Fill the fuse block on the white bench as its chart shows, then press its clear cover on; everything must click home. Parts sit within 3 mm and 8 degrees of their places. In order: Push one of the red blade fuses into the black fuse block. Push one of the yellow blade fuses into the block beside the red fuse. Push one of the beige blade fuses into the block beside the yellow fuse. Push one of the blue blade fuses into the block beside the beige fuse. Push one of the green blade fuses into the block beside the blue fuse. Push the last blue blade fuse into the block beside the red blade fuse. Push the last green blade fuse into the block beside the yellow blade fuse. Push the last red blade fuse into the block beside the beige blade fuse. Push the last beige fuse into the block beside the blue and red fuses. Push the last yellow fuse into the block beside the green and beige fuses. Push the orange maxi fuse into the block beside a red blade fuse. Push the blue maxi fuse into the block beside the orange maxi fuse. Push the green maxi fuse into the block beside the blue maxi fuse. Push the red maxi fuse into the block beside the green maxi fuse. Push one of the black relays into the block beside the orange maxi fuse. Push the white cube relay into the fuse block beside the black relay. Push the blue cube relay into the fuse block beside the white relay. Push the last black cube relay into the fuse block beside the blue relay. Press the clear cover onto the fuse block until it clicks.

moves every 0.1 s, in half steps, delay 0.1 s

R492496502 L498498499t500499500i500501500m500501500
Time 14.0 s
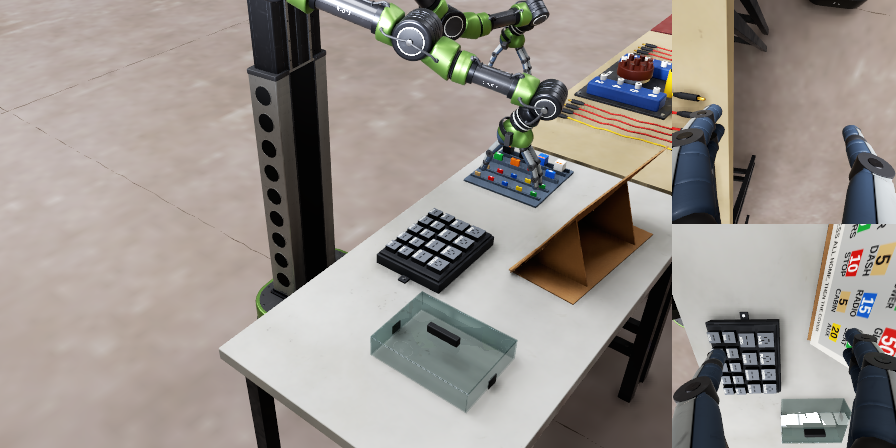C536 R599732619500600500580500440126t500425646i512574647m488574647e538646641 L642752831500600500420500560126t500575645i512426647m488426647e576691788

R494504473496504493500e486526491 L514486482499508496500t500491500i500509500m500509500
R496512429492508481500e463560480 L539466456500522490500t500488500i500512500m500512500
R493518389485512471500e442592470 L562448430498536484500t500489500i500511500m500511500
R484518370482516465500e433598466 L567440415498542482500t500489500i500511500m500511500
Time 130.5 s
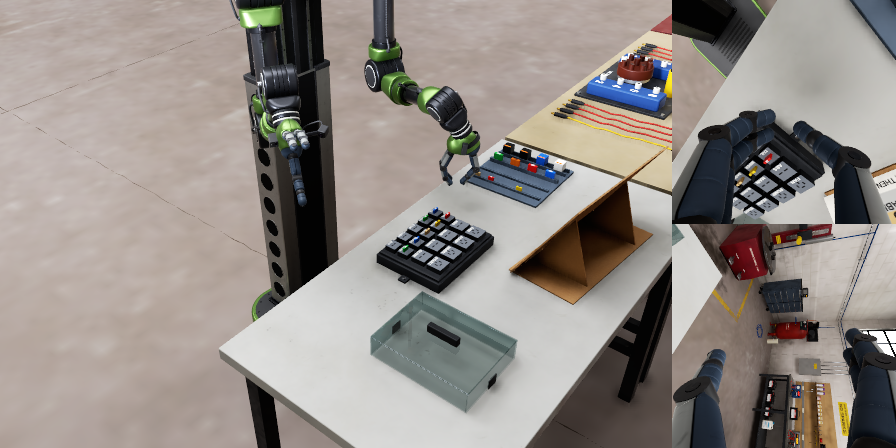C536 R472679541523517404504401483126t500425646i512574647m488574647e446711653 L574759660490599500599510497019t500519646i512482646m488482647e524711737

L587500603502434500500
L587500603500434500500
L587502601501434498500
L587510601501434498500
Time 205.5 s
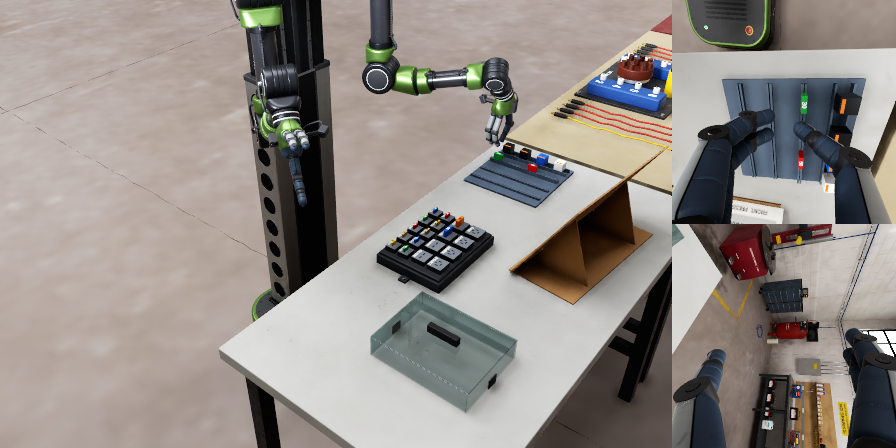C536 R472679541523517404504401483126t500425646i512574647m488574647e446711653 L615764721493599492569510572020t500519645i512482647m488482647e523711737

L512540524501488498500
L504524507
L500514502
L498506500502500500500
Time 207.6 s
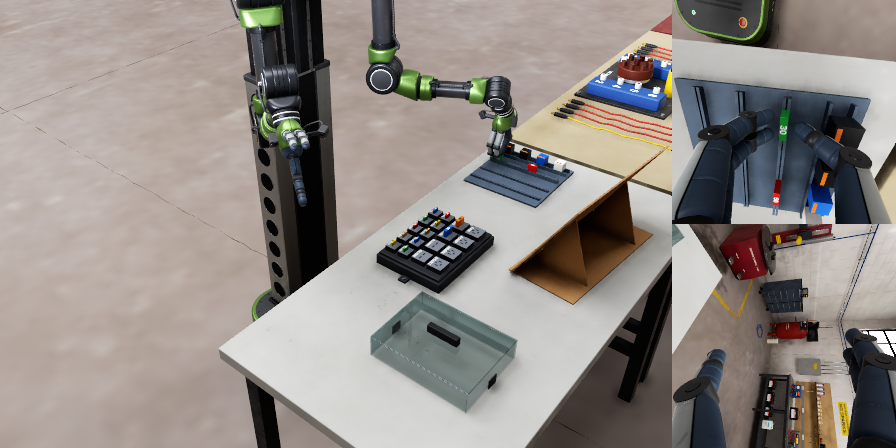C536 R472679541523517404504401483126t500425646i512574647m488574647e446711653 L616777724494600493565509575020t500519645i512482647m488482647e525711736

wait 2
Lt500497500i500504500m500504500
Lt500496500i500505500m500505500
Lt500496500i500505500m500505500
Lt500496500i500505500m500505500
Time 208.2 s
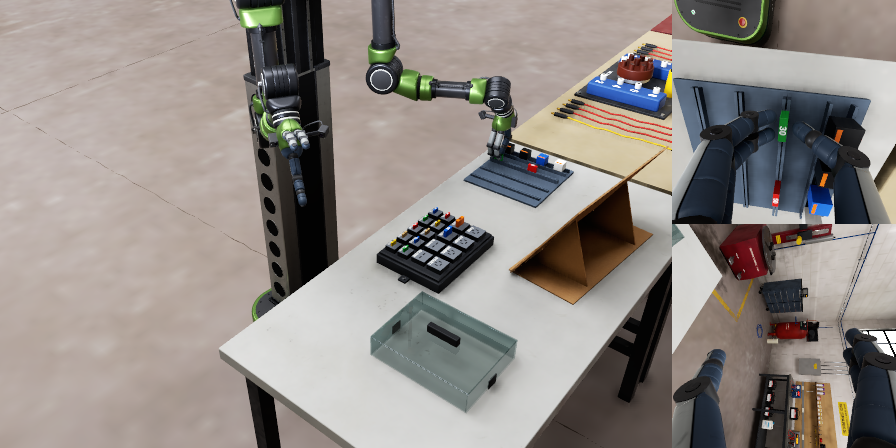C536 R472679541523517404504401483126t500425646i512574647m488574647e446711653 L616777724494600493565509575014t500516645i512485647m488485647e524711736

Lt500496500i500505500m500505500
Lt500496500i500505500m500505500
Lt500496500i500505500m500505500
Lt500496498i500504498m500504498
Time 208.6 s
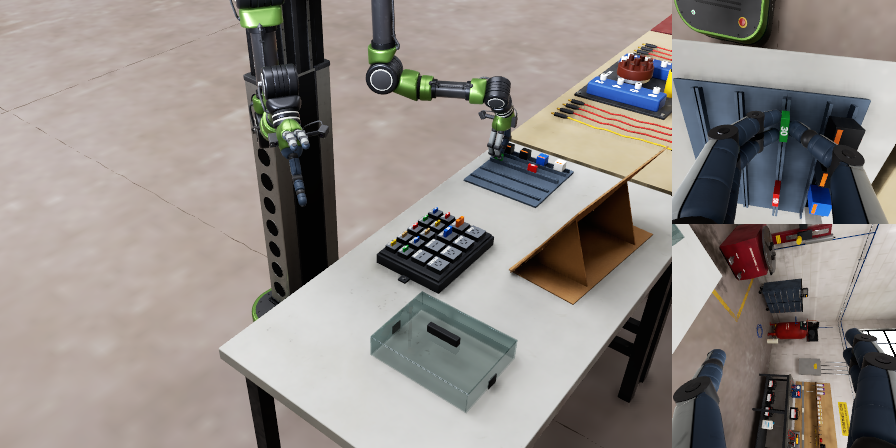C536 R472679541523517404504401483126t500425646i512574647m488574647e446711653 L616777724494600493565509575006t500513646i512490647m488490647e524711736

Lt500486493i500511494m500511494
Lt500478487i500518490m500518490
L500494500t500476486i500519490m500519490
L500464500500504500500t500477487
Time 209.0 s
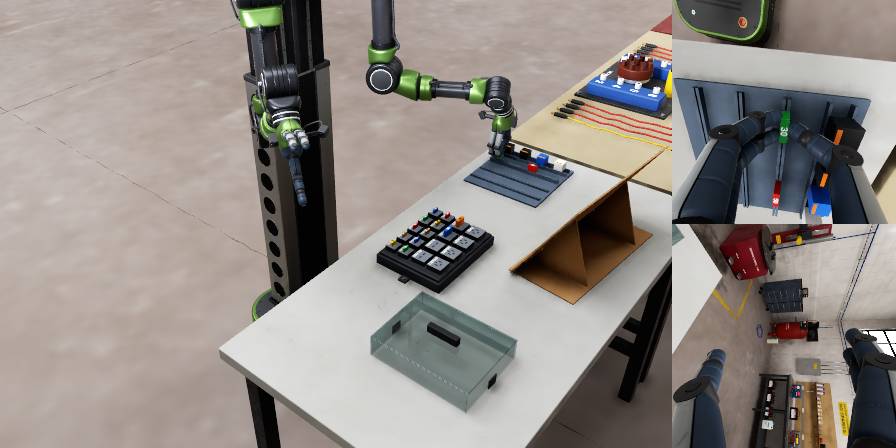C536 R472679541523517404504401483126t500425646i512574647m488574647e446711653 L616777724494600493565509575002t500510644i512491646m488491646e524711736

L498428499500508500500t500478488
L488402484500520500500
L477396464500530500500
L462414433500538500500
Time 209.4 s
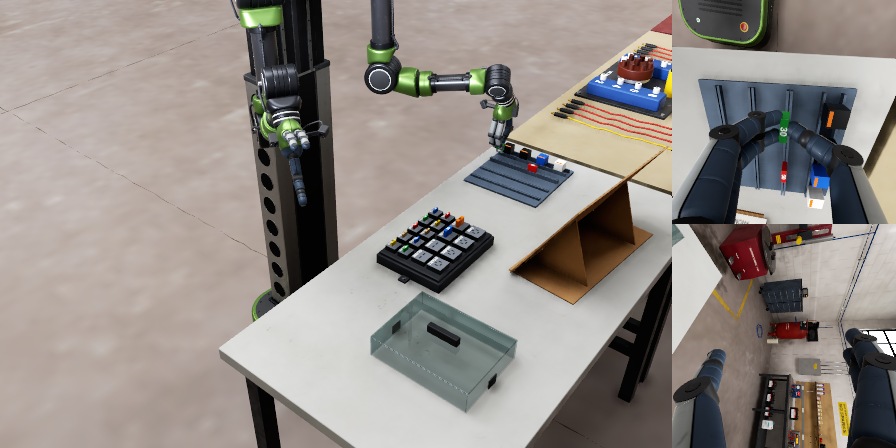C536 R472679541522517404504401483126t500425646i512574647m488574647e446711653 L615763721494600494572508569002t500510644i512491646m488491646e522711737

L450440409500540502500
L442468392500540502500
L437486387499540502500
L436496383498540500500
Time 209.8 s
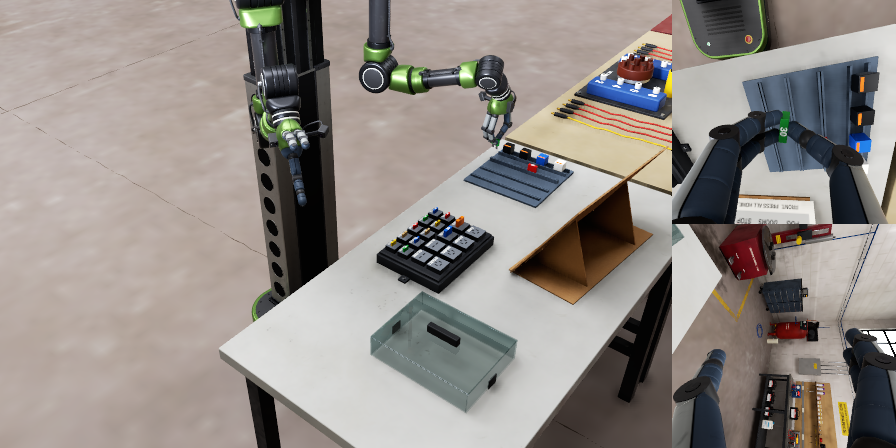C536 R472679541522517404504401483126t500425646i512574647m488574647e446711653 L606756704493600497586508550002t500510644i512491646m488491646e520711739

L436500383498540500500
L436500383498542500500
L436500383499542502500
L436500383499540502500
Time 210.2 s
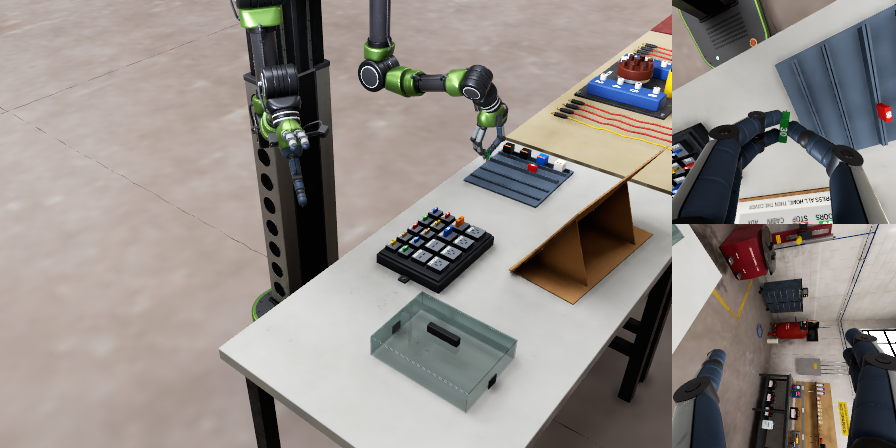C536 R472679541522517404504401483126t500425646i512574647m488574647e446711653 L597755687492600498595508530002t500510644i512491646m488491646e521711740

L436502383499540502500
L436502383498540500500
L436500381498540500500
L436500381498540500500
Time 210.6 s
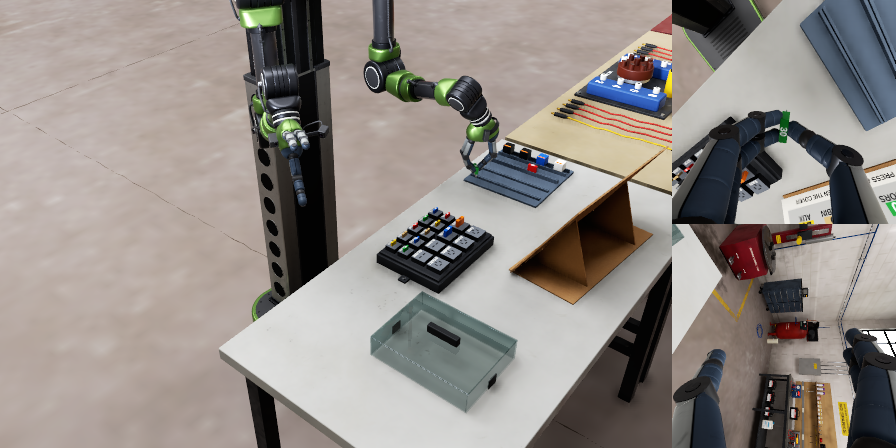C536 R472679541522517404504401483126t500425646i512574647m488574647e446711653 L584756664492600501600508504002t500510644i512491646m488491646e526711735

L436500381499542502500
L436500383499542502500
L436500383499540502500
L437500385498540500500
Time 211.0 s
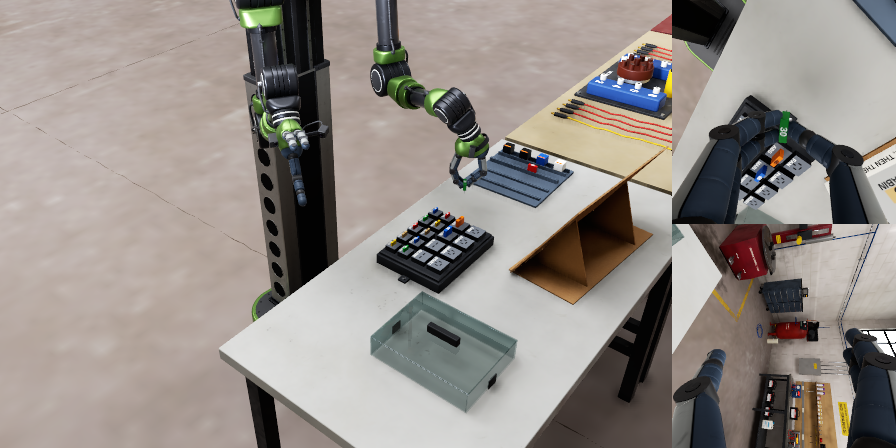C536 R472679541522517404504401483126t500425646i512574647m488574647e446711653 L575756646492600503598509482002t500510644i512491646m488491646e529711728

L436498383496540501500
L437498385498540500500
L436498383498540500500
L437502385498540500500
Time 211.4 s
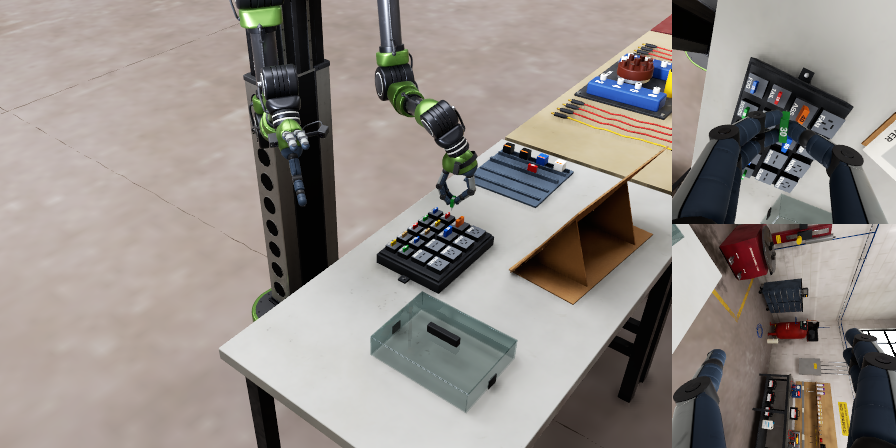C536 R472679541522517404504401483126t500425646i512574647m488574647e446711653 L563756623493600505590509457002t500510644i512491646m488491646e531708712

L439508387499540502500
L446524402499536502500
L457536420498532500500
L473540453498520500500
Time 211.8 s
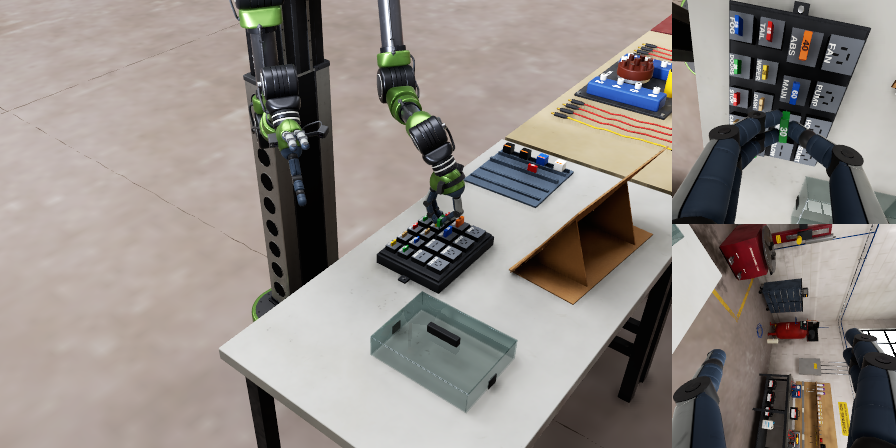C536 R472679541522517404504401483126t500425646i512574647m488574647e446711653 L553759605493600507578510438002t500510644i512491646m488491646e531703698

L487534480
L497524497
hold
L501506504498500500500
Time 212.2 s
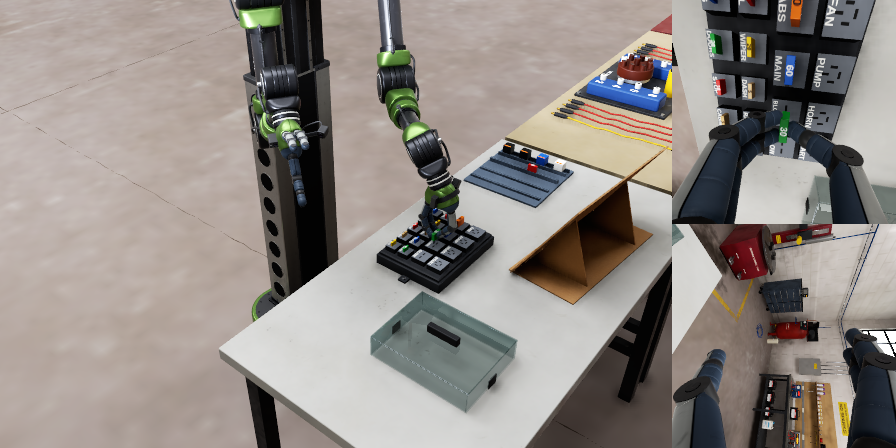C536 R472679541523517404504401483126t500425646i512574647m488574647e446711653 L552764602493600507575509435002t500510644i512491646m488491646e530702695

hold
hold
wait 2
Lt500479489i500520490m500520490
hold
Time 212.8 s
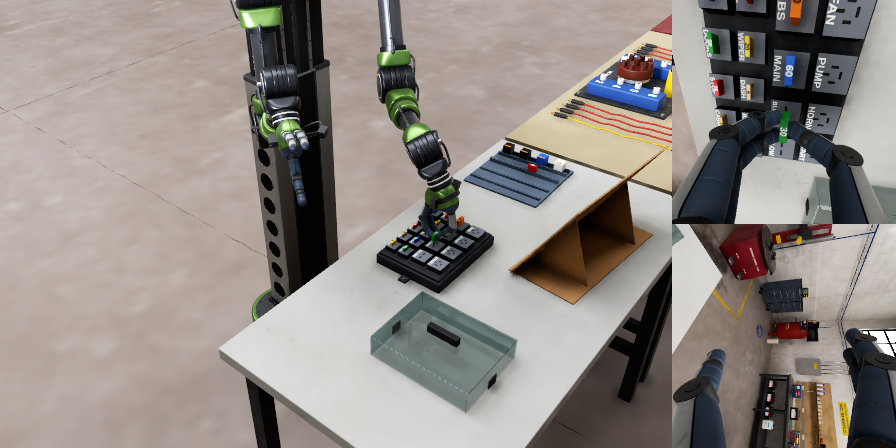C536 R472679541523517404504401483126t500425646i512574647m488574647e446711653 L552765602493600506575509434002t500510644i512491646m488491646e530702696

L501498504
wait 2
L499502504500502500500
L499506506
L499508506
L499506504
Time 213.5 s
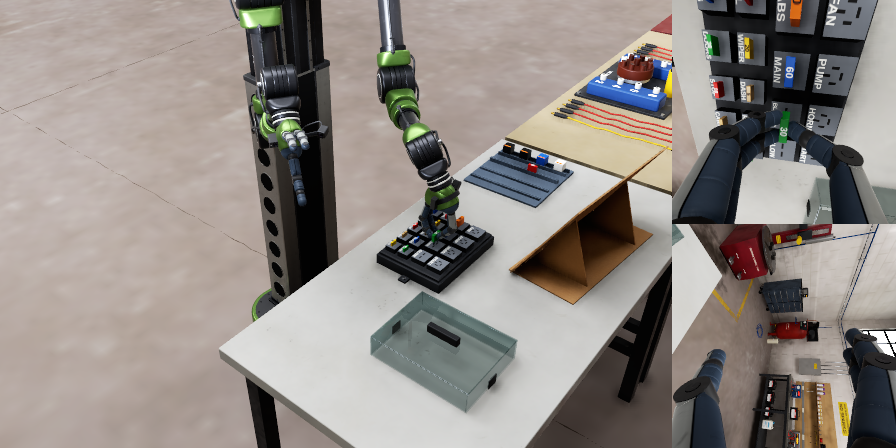C536 R472679541523517404504401483126t500425646i512574647m488574647e446711653 L552765602493600506574509434002t500510644i512491646m488491646e530702696

L499508502
L499510502
L500508502
hold
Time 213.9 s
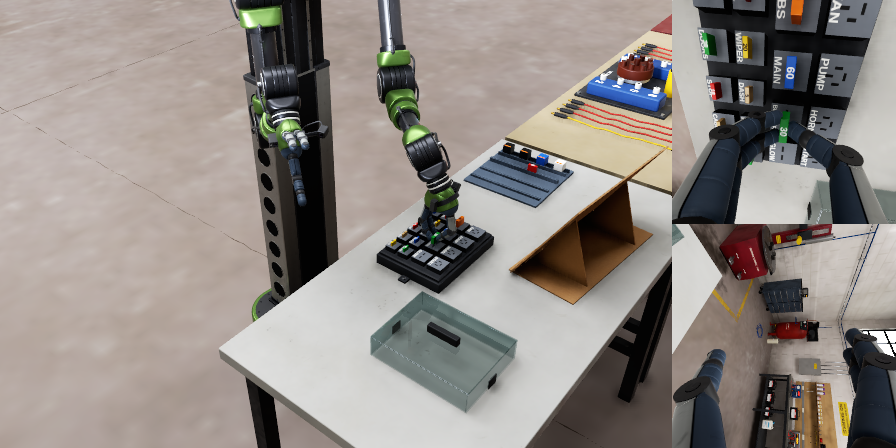C536 R472679541523517404504401483126t500425646i512574647m488574647e446711653 L551767602493600506574509434002t500510644i512491646m488491646e530702696

hold
L501512504
L501522506
L499530506
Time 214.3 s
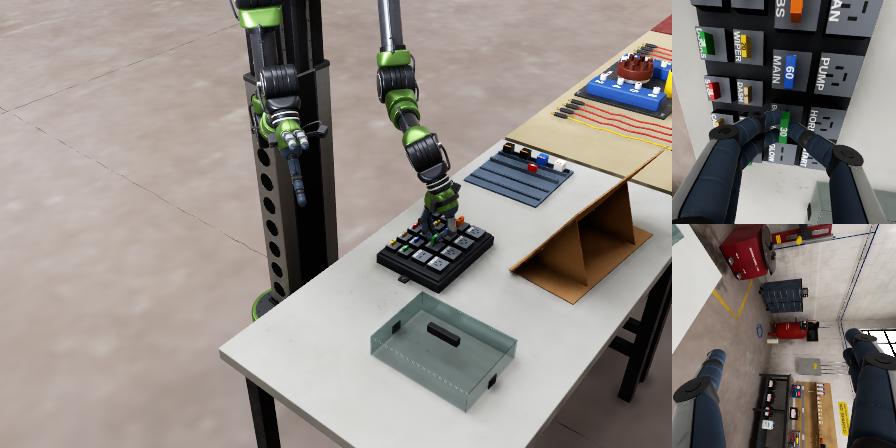C536 R472679541523517404504401483126t500425646i512574647m488574647e446711653 L552768602493600506574509434002t500510644i512491646m488491646e530702696

L500530508
L500528508
L500522508
Lt500478488i500519491m500519491
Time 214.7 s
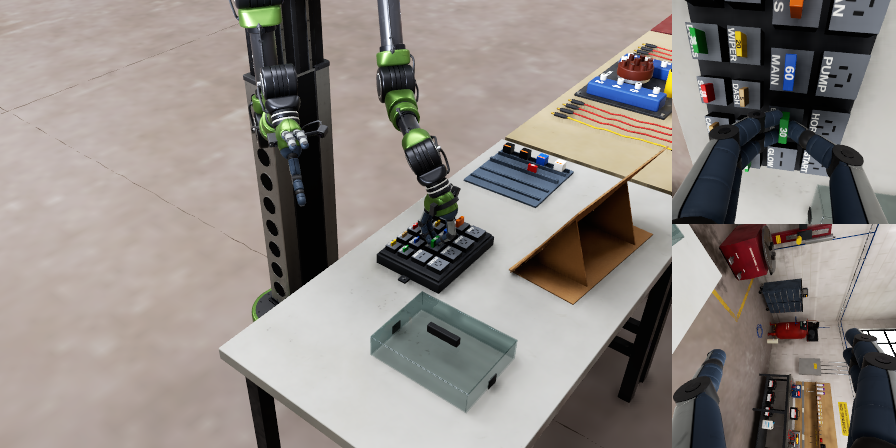C536 R472679541523517404504401483126t500425646i512574647m488574647e446711653 L551770602493600506574509434002t500510644i512490646m488491646e530702696

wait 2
L500512508t500489495i500510496m500510496
L501506506500500500500t500501500i500501500m500501500
L501502504t500502500i500499500m500499500
L501498504t500502500i500498500m500498500
L501494504t500503500i500497500m500497500
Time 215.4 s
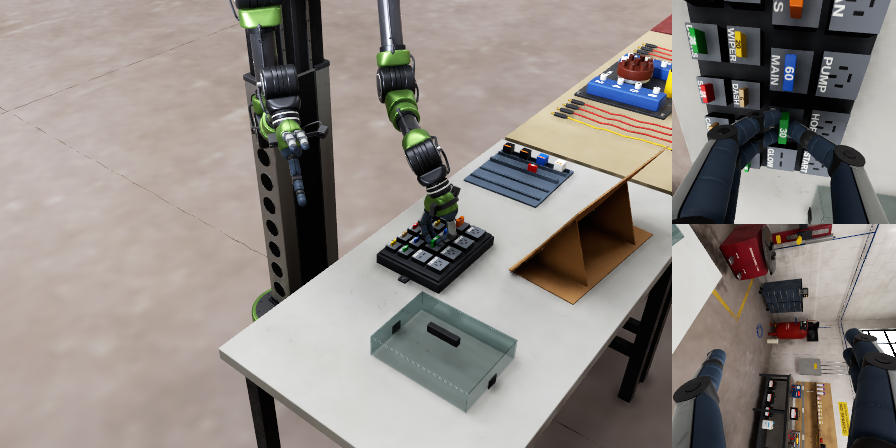C536 R472679541523517404504401483126t500425646i512574647m488574647e446711653 L552770602493600506574509434006t500512644i512488646m488489646e530702696

L501486506t500506501i500494500m500494500
L507462513500496500500t500506501i500494500m500494500
L518440523500488500500t500504501i500496500
L542438548500476500500t500502501
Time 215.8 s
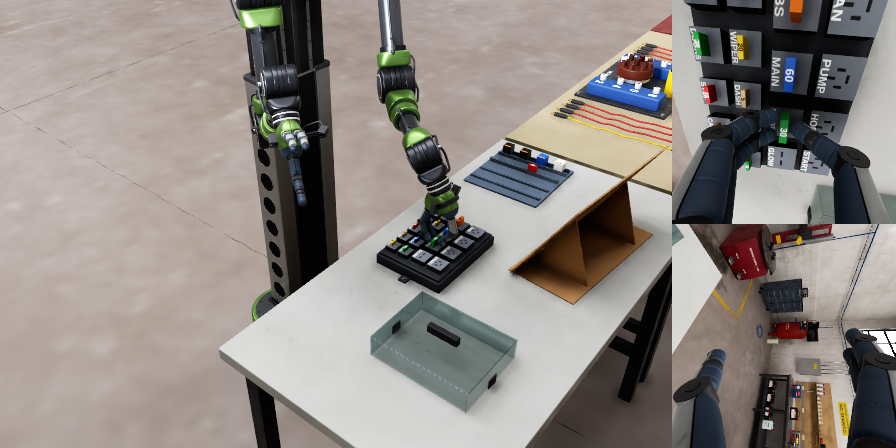C536 R472679541523517404504401483126t500425646i512574647m488574647e446711653 L552767603493600506575509435017t500518644i512483646m488483646e530703698

L565456575500466500500
L580478597500460500500
L585490601500458500500
L585496603502456500500
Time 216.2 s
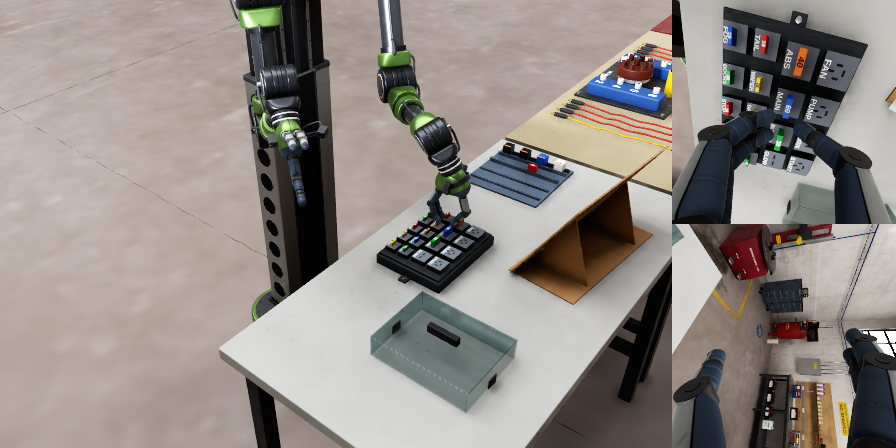C536 R472679541523517404504401483126t500425646i512574647m488574647e446711653 L563759615492600504587509451020t500519645i512482646m488482646e532707708

L585498603502456500500
L585498603502456500500
L587500601500458500500
L587500601502458500500
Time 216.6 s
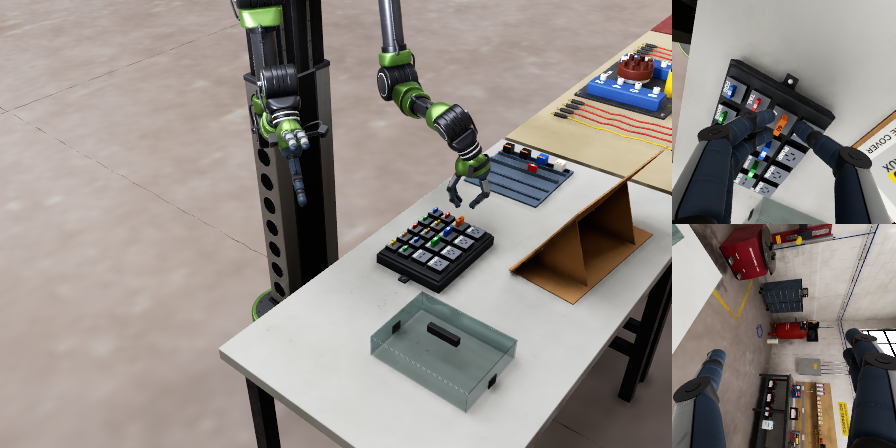C536 R472679541523517404504401483126t500425646i512574647m488574647e446711653 L578759633491600502596509475020t500519645i512482646m488482646e533709717

L585500603501456498500
L585498603501456498500
L585500603501456498500
L585498601502456500500
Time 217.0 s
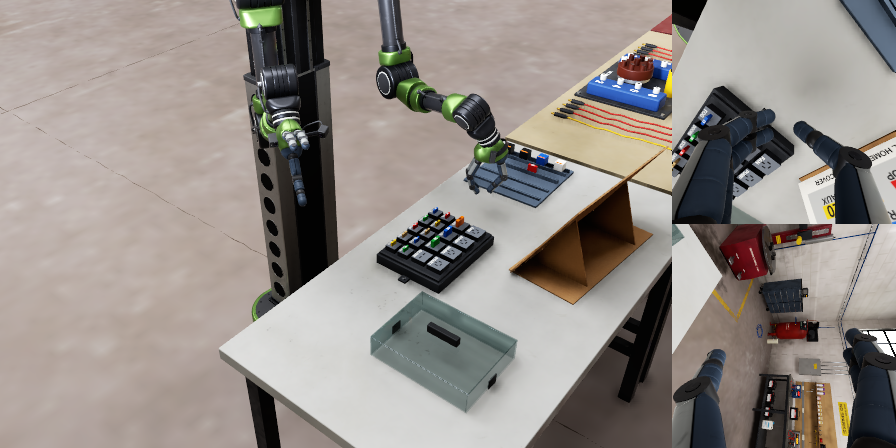C536 R472679541523517404504401483126t500425646i512574647m488574647e446711653 L593759650491600499600509501020t500519645i512482646m488482646e533710724

L585500601502456500500
L585498601500456500500
L585500603500458500500
L585500603502458500500
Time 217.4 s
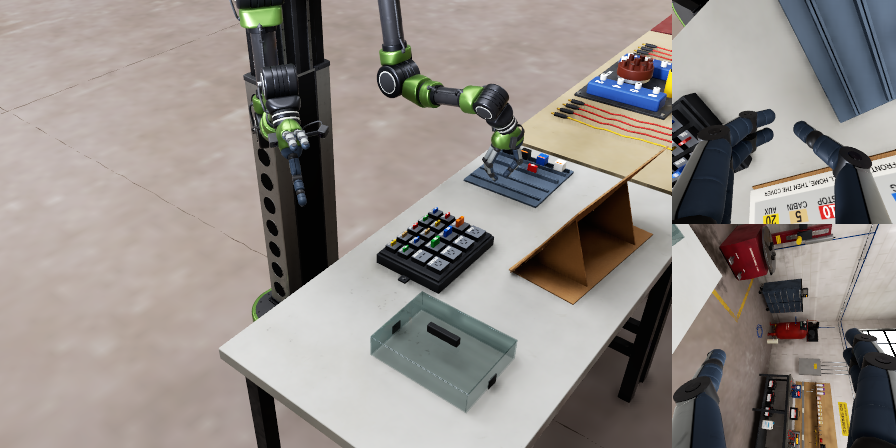C536 R472679541523517404504401483126t500425646i512574647m488574647e446711653 L607759668491600497596509527020t500519645i512482646m488482646e535710726

L585500601501458498500
L585498601501456498500
L585500601501456498500
L585504601502456500500
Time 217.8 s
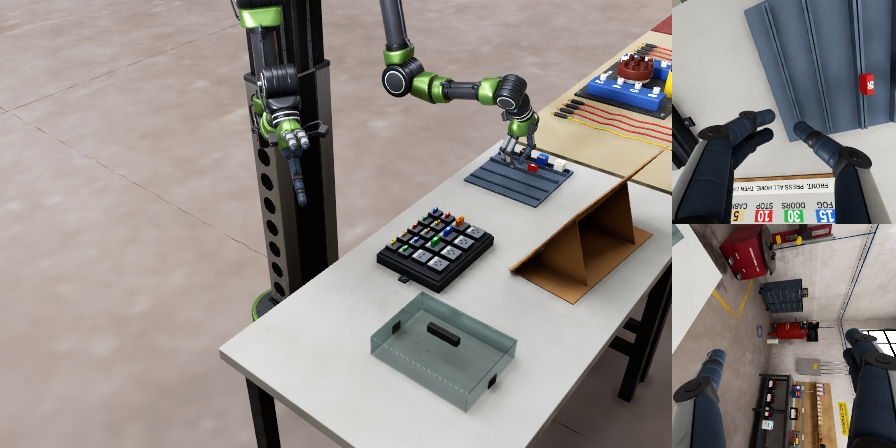C536 R472679541523517404504401483126t500425646i512574647m488574647e446711653 L622759685492600495586509550020t500519645i512482646m488482646e540710727

L582514598502458500500
L571532584502460500500
L555548567502466500500
L532548542500478500500
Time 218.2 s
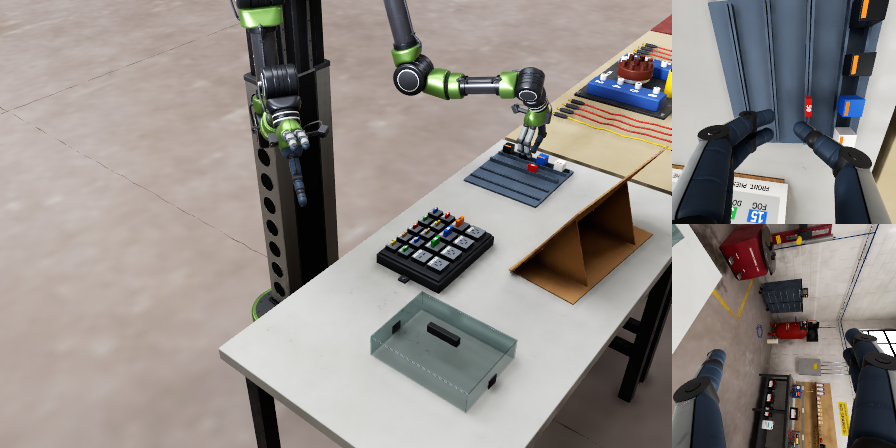C536 R472679541523517404504401483126t500425646i512574647m488574647e446711653 L636763701493600494571509570020t500519645i512482646m488482646e549708726

L513538520
L501524506500496498500
L498514500
hold
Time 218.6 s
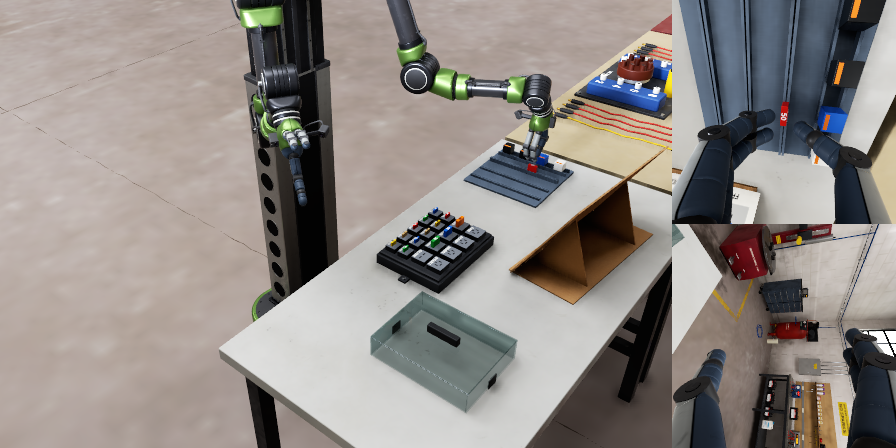C536 R472679541523517404504401483126t500425646i512574647m488574647e446711653 L639769705494600493565509575020t500519645i512482646m488482646e550707727

hold
hold
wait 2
L496498499
hold
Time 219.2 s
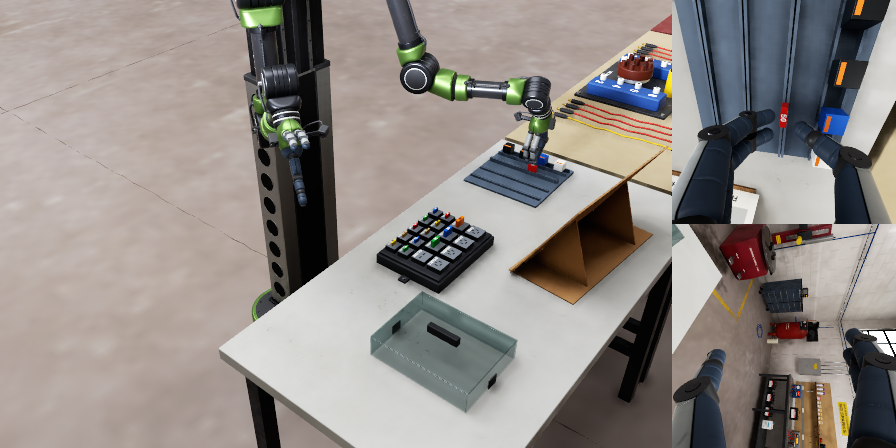C536 R472679541523517404504401483126t500425646i512574647m488574647e446711653 L639770705494600493565509575020t500519645i512482646m488482646e550707727

hold
hold
hold
L498516500
L500532500
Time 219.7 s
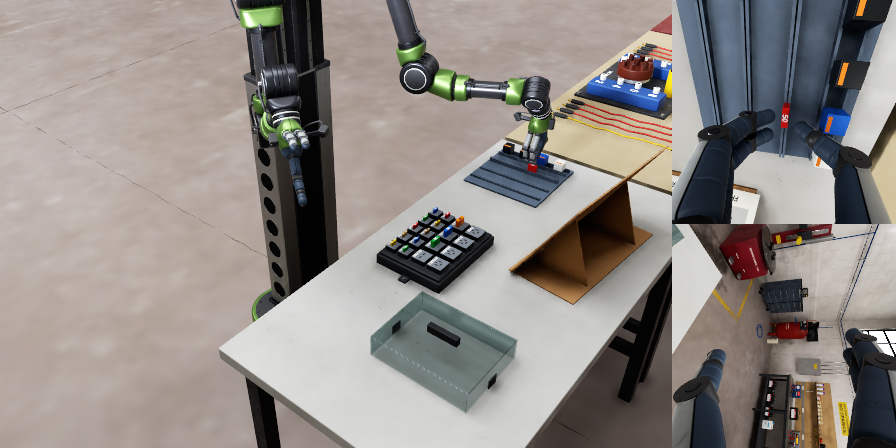C536 R472679541523517404504401483126t500425646i512574647m488574647e446711653 L639770704494600493565509575020t500519645i512482646m488482646e550708727

L500538500
L500532500
L498522500
L499512502
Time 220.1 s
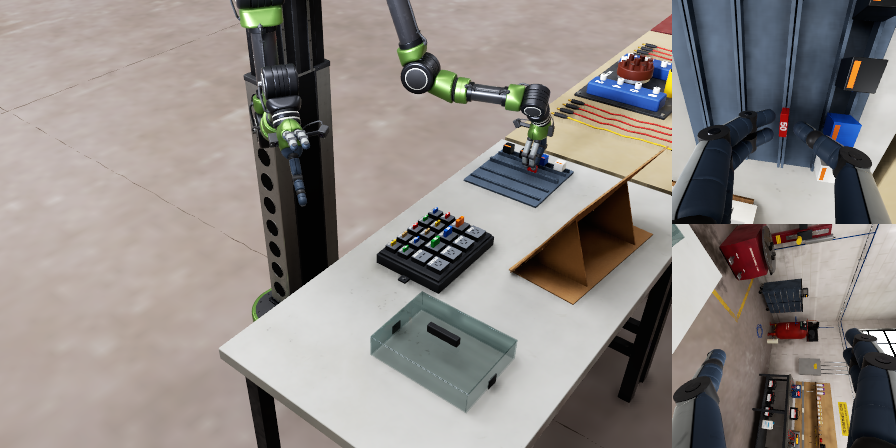C536 R472679541523517404504401483126t500425646i512574647m488574647e446711653 L639777704494600493565509575020t500519645i512482646m488482646e551707726

hold
hold
L498500500
hold
hold
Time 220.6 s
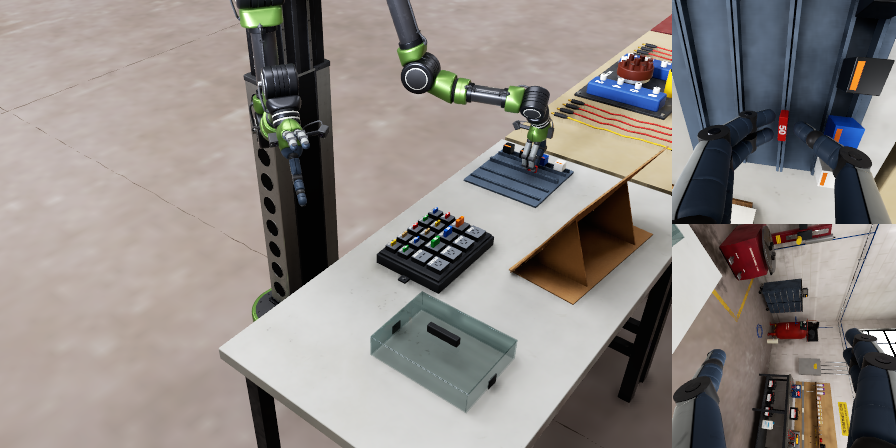C536 R472679541523517404504401483126t500425646i512574647m488574647e446711653 L639777704494600493565509575020t500519645i512482646m488482646e551707726

Lt500496500i500504500m500504500
hold
Lt500495500i500504500m500504500
Lt500495500i500504500m500505500
Lt500495500i500504500
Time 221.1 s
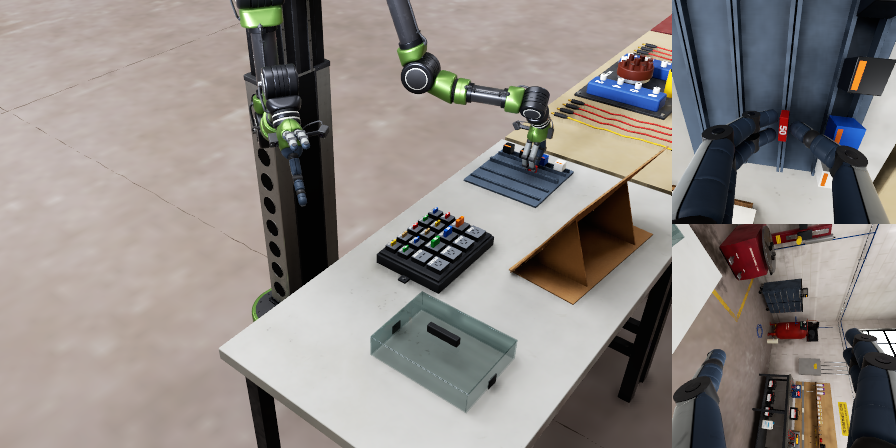C536 R472679541523517404504401483126t500425646i512574647m488574647e446711653 L639777704494600493565509575013t500515645i512485646m488485646e551707726

Lt500495500i500504500m500505500
Lt500500501i500505500m500505500
Lt500495498i500504499m500504499
Lt500485492i500510495m500510495
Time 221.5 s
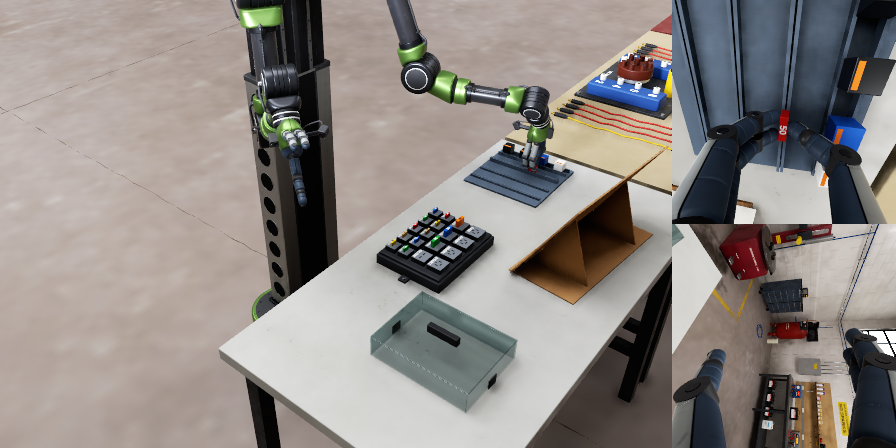C536 R472679541523517404504401483126t500425646i512574647m488574647e446711653 L639777704494600493565509575006t500512646i512488647m488489647e551707726

Lt500476486i500517491m500516491
L500492502t500476485i500519490m500519490
L499462502502504500500t500477487
L498428499502508500500
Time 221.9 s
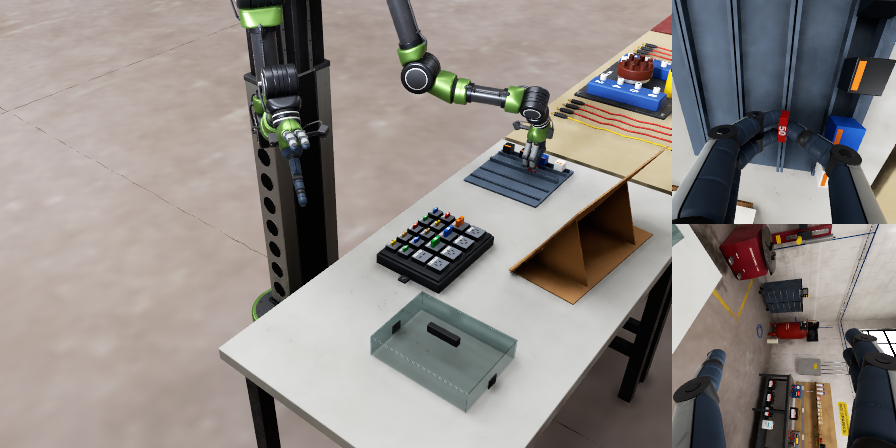C536 R472679541523517404504401483126t500425646i512574647m488574647e446711653 L639777704494600493565509575002t500509644i512489646m488489646e551707726

L484402485500520500500
L470396468500528500500
L448414444500536500500
L431440422500538500500
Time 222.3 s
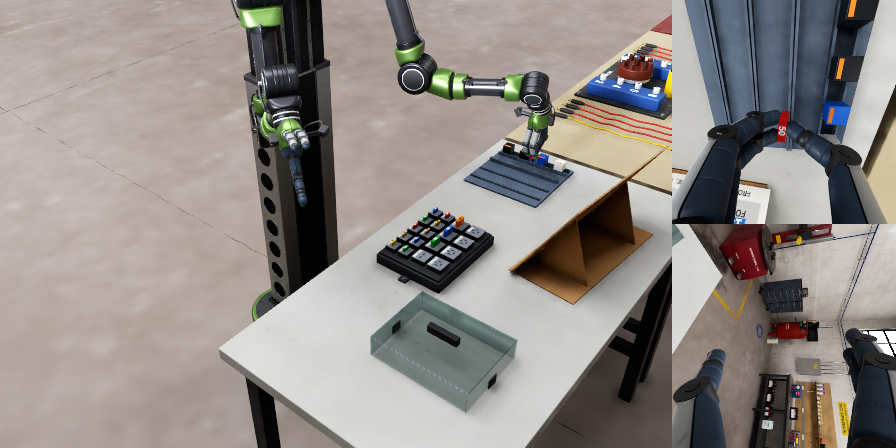C536 R472679541522517404504401483126t500425646i512574647m488574647e446711653 L636761701494600495574508567002t500509644i512489646m488489646e546708727

L417468408500538500500
L414486403500538500500
L412494401500536502500
L412498401499538502500
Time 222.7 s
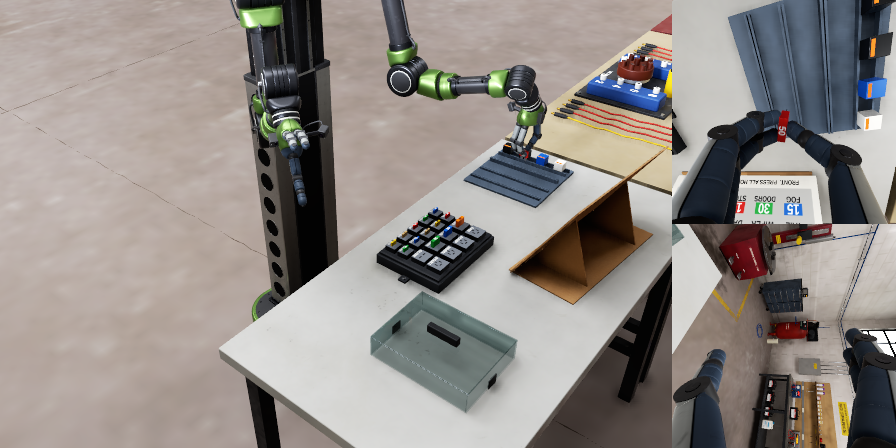C536 R472679541522517404504401483126t500425646i512574647m488574647e446711653 L623755685493600497587507549002t500509644i512489646m488489646e539710726

L414498401499538502500
L414500401498538500500
L412500401498536500500
L412500401498536500500
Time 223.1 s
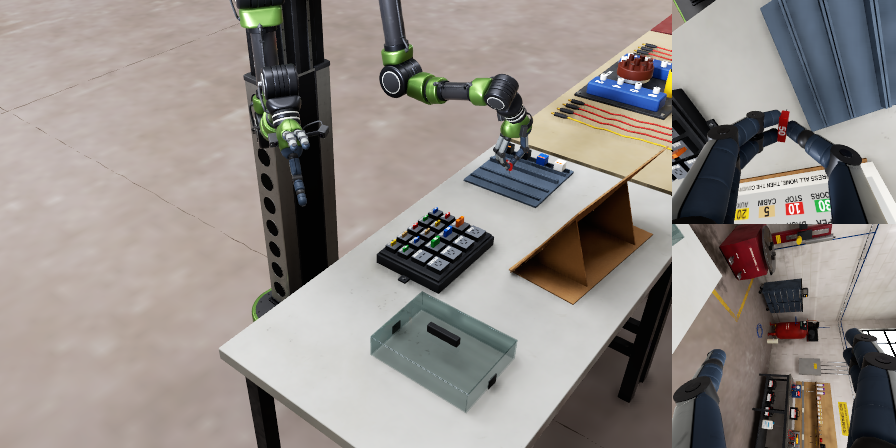C536 R472679541522517404504401483126t500425646i512574647m488574647e446711653 L608755668492600499596508528002t500509644i512489646m488489646e535710725

L412500401498538500500
L414500401499538502500
L414500401499538502500
L414498401499536502500
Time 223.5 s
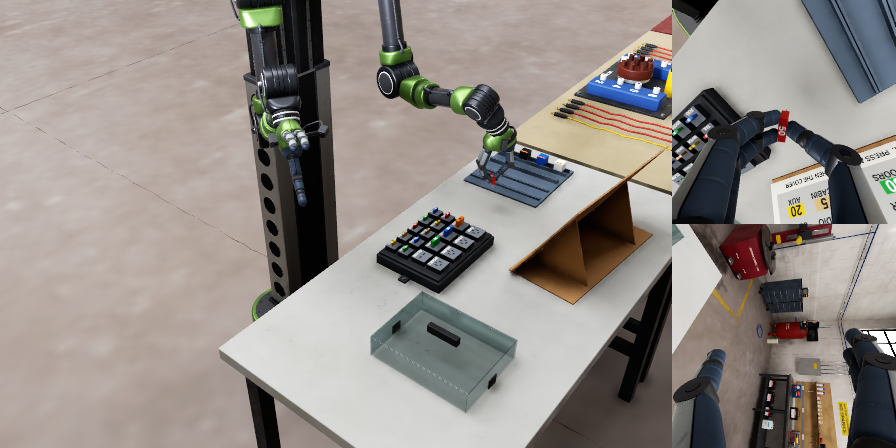C536 R472679541522517404504401483126t500425646i512574647m488574647e446711653 L593756651492600500600508506002t500509644i512489646m488489646e534710721

L412498401498538500500t500479488i500520490m500520490
L412498403498538500500
L412498401498538500500
L412498401498536500500
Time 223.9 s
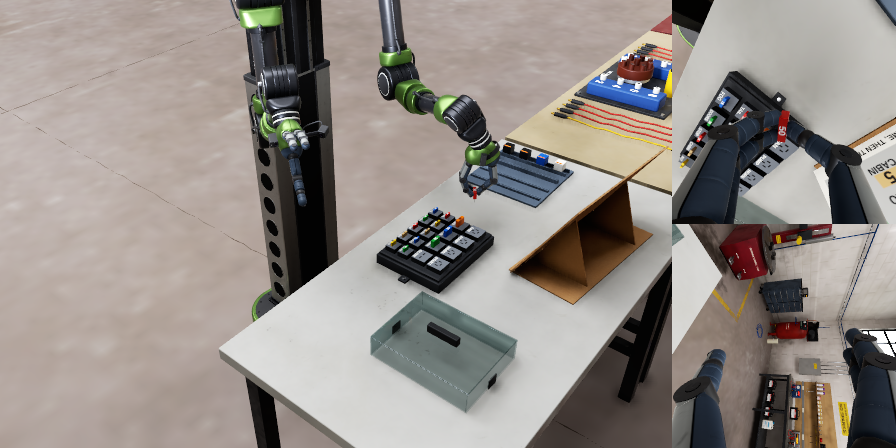C536 R472679541522517404504401483126t500425646i512574647m488574647e446711653 L578756633492600502598508483002t500509644i512489646m488489646e533708714

L412498401500536500500
L414498403498538500500
L414498403499538502500
L414500403499538502500
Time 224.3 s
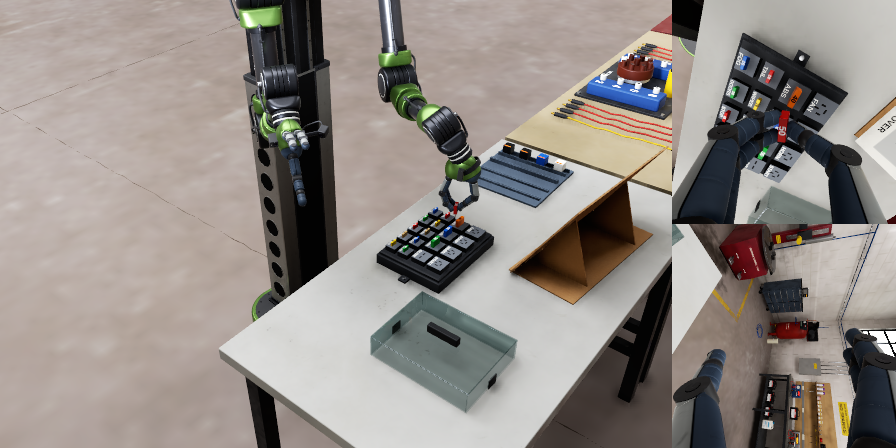C536 R472679541522517404504401483126t500425646i512574647m488574647e446711653 L563756616493600504592508462002t500509644i512489646m488489646e532705703

L412502403498536500500
L414508405498536500500
L425522417498534500500
L439536432498530500500
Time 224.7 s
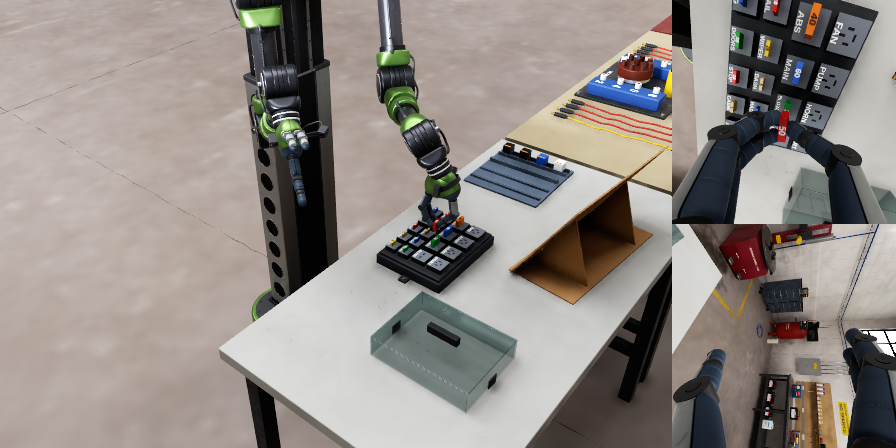C536 R472679541522517404504401483126t500425646i512574647m488574647e446711653 L548757598494600505581508443002t500509644i512489646m488489646e529699690

L462540460498520500500
L481534482
L498522499
L501514504
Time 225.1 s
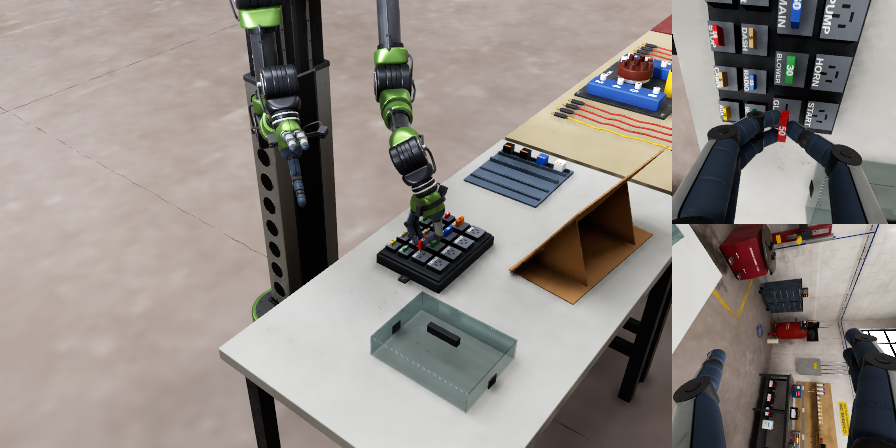C536 R472679541523517404504401483126t500425646i512574647m488574647e446711653 L542763591494600506574508434002t500509644i512489646m488489646e527696685

hold
hold
hold
hold
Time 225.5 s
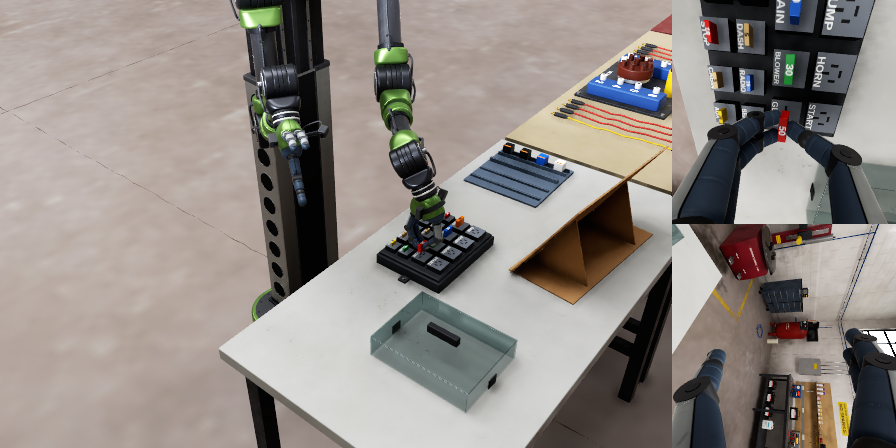C536 R472679541523517404504401483126t500425646i512574647m488574647e446711653 L542764591494600506574508434002t500509644i512489646m488489646e527697686

hold
hold
L501498504t500479489
hold
L501498504
hold
L501498504
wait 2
L500502502503498503500
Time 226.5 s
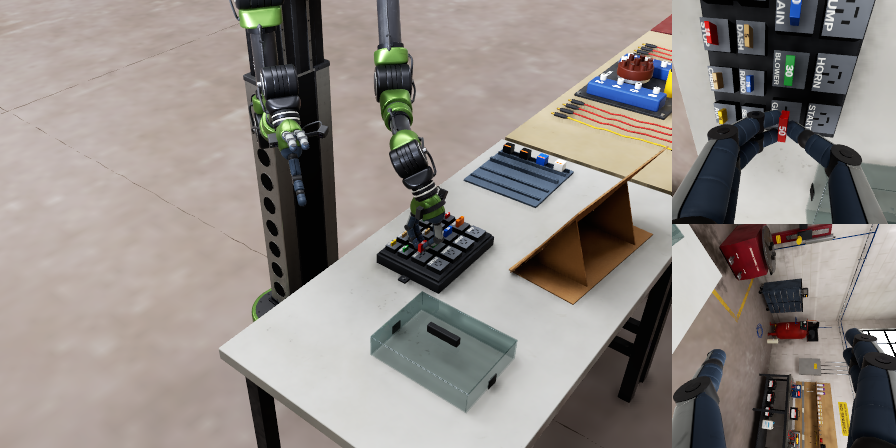C536 R472679541523517404504401483126t500425646i512574647m488574647e446711653 L542764591494600505574508434002t500509644i512489646m488489646e527697686

L502504501506498507500
L502506501506498507500
L502506501
L500508502
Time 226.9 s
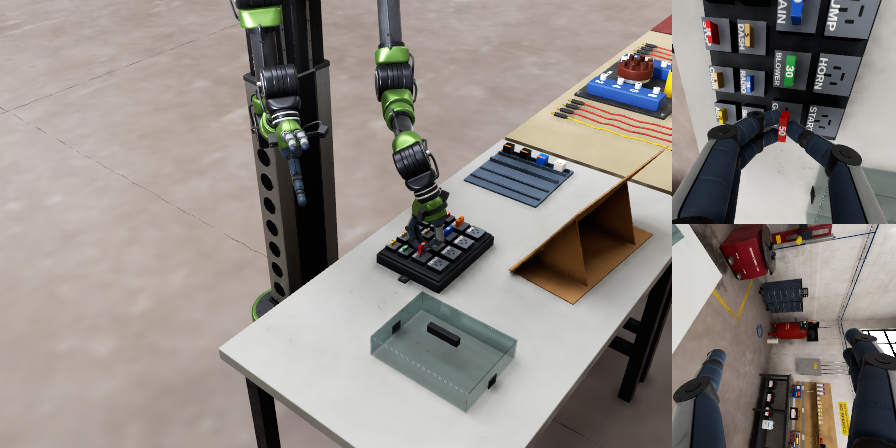C536 R472679541523517404504401483126t500425646i512574647m488574647e446711653 L542766591491599508575512435002t500509644i512489646m488489646e528695684

L499510502
L499508504
hold
hold
